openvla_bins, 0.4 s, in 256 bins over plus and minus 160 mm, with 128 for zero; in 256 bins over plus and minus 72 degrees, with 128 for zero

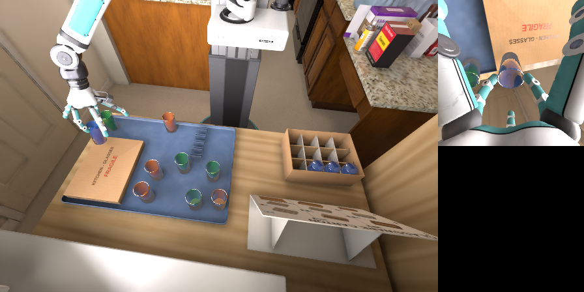R -483 -88 775, -6 77 64, -89 25 -37, 158, tips 0 -118 127, 111 -36 129, 21 28 153, -69 95 129, -34 -10 153. Base. Camera 1552, 2 -56 -83

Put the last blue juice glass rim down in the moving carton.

127 129 128 128 128 128 255 128 128 128 128 128 128 128 128 128 128 128 128 128 128 128 128 128 128
